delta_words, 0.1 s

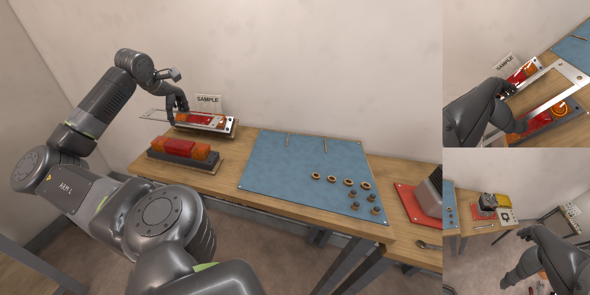R 395 148 2, 0 100 0, 93 0 36, 96, tips 15 -12 123, 21 106 124, 4 106 125, -13 107 122, -28 104 102. L -172 288 578, 1 100 0, -36 1 -93, 75, tips 15 -5 125, 21 -96 127, 4 -94 125, -12 -94 121, -28 -93 108. Base. Head 69 36. Camera 485, -4 60 79, 100 7 0

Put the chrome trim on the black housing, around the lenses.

R right 0 L left 24 down 45 near 3 tipaway 0 close 15t498480499i500506501m500511499r500504500l500498499 B500500500
